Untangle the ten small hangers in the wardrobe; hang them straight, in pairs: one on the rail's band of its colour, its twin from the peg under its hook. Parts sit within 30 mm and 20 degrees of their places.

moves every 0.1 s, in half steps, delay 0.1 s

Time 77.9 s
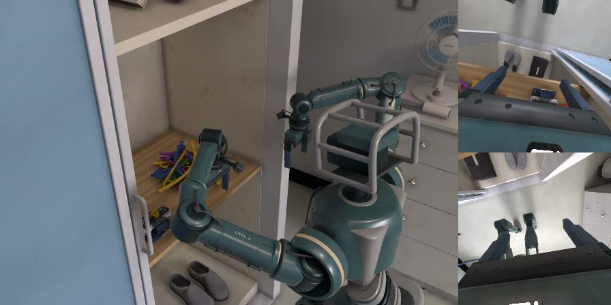C533 R557728585499600500560500580110e631663593 L486727529500600500441500419110e475684456

hold
R500498500 L500498500
R500490500e500490500 L500490500e500490500
R500478500e500478500 L500478500e500478500
R500466500e500466500 L500466500e500466500
R500458500e500460500 L500458500e500460500
R500450500e500456498 L500450500e502454500
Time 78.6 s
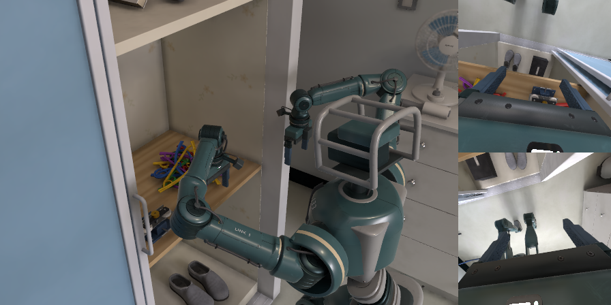C533 R557724585499600500560500580110e631659593 L486723529500600500441500419110e475680456

R500448500e500456498 L500448500e502454500
R500452500e500456498 L500454500e500456500
R500458500e500456500 L500458500e500458500
R500460500e500456500 L500458500e500458500
R500458500e500458500 L500456500e500456500
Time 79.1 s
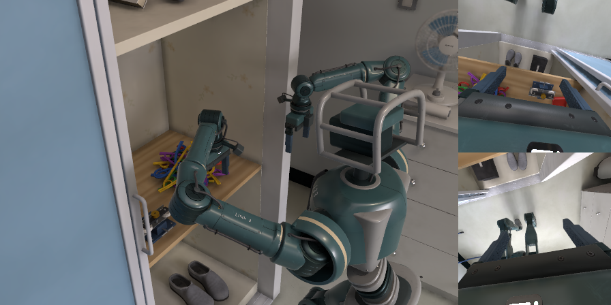C533 R557711585499600500560500580110e631647593 L486711529500600500441500419110e475668456

R500458500e500458500 L500458500e500458500
R500458500e500458500 L500458500e500458500
R500460500e500458500 L500460500e500458500
R500458500e500458500 L500458500e500458500
R500458500e500458500 L500460500e500458500
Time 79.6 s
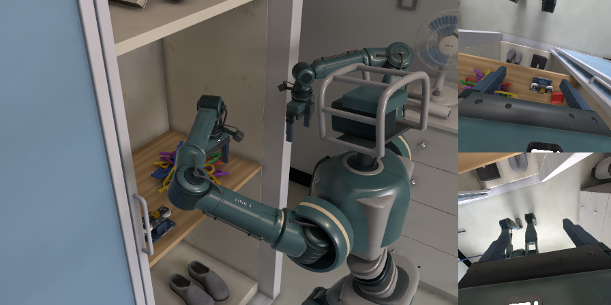C533 R557700585499600500560500580110e631636593 L486699529500600500441500419110e476657456

R500458500e500458500 L500458500e500458500
R500458500e500458500 L500458500e500458500
R500458500e500458500 L500458500e500458500
R500458500e500458502 L500460500e500458500
R500458500e500458502 L500460500e500458500
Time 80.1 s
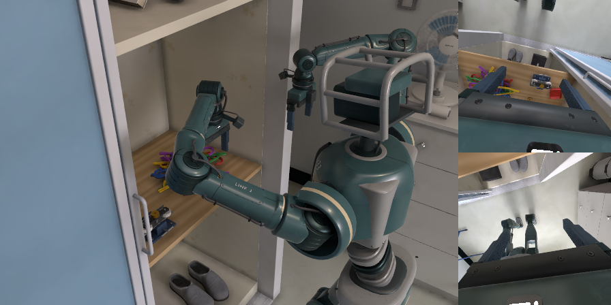C533 R557689585499600500560500580110e631625593 L486688529500600500441500419110e476646456

R500458500e500456500 L500458500e500458500
R500460500e500456500 L500458500e500458500
R500460500e500456500 L500458500e500458500
R500464500e500458502 L500464500e498460500
R500472500e497464504 L500474500e498466500
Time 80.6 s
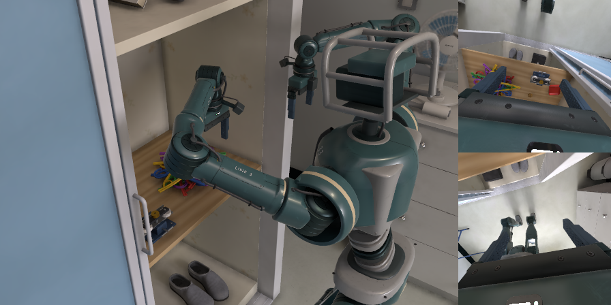C533 R557678585499600500560500580110e631614593 L486678529500600500441500419110e475635456

R500484500e498478502 L500484500e498478500
hold
hold
hold
B499496502
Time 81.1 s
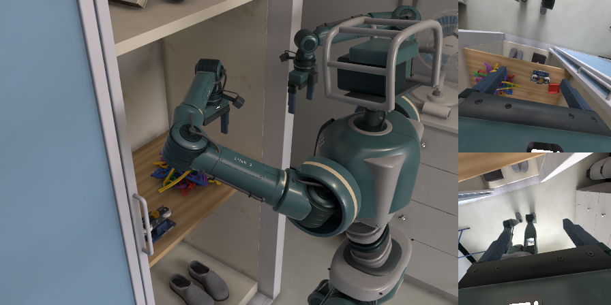C533 R557674585500600500560500580110e631609593 L486674529500600500441500419110e475631456

B496488505
B494481508
B493479508
B494483506
hold
